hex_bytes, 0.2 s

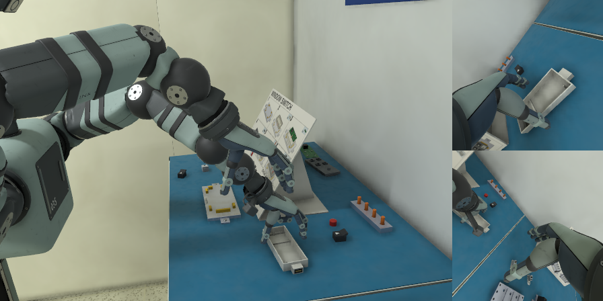R 32 264 539, 0 100 0, 99 0 14, 81, tips 13 -10 103, 18 89 104, 3 90 105, -11 90 102. L 102 479 713, -1 100 0, -98 -1 -20, 80, tips 13 7 104, 20 -85 105, 5 -86 105, -8 -34 56. Base. Camera 517, -2 35 94, 100 6 0

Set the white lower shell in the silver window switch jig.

8008008008008008000008008008008008008008008008008008008008027FE8A68127FD7E603B800800800800800800800800800800800800800800800
